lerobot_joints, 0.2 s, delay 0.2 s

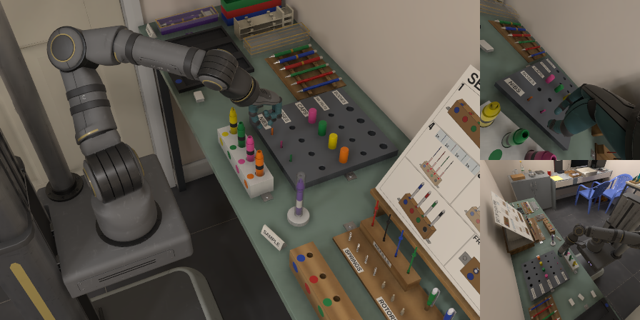R joints 82 -53 56 131 70 62 -52, 406 15 95, -1 1 -100, 100 1 -1, 6, tips 13 25 104, 13 51 105, 5 37 61. Torso joints 400. Base. Camera 57 -767 872, 24 65 -72, 92 -38 -4
{"j1.pos": 82.2, "j2.pos": -52.9, "j3.pos": 55.6, "j4.pos": 131.1, "j5.pos": 69.6, "j6.pos": 62.1, "j7.pos": -52.0, "grip.pos": 7, "thumb_x.pos": 12.7, "thumb_y.pos": 25.3, "thumb_z.pos": 104.2, "index_x.pos": 13.0, "index_y.pos": 51.2, "index_z.pos": 105.0, "middle_x.pos": 5.1, "middle_y.pos": 36.7, "middle_z.pos": 61.3, "t1.pos": 400.4, "forward.pos": 0.0, "left.pos": 0.0, "turn_left.pos": 0.0}

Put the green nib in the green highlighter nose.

{"j1.pos": 100.0, "j2.pos": -40.0, "j3.pos": 75.7, "j4.pos": 129.4, "j5.pos": 78.5, "j6.pos": 47.8, "j7.pos": -66.8, "grip.pos": 8, "thumb_x.pos": 13.0, "thumb_y.pos": 25.8, "thumb_z.pos": 104.3, "index_x.pos": 13.0, "index_y.pos": 53.1, "index_z.pos": 105.1, "middle_x.pos": 4.9, "middle_y.pos": 36.7, "middle_z.pos": 62.7, "t1.pos": 400.3, "forward.pos": 0.0, "left.pos": 0.1, "turn_left.pos": 0.0}
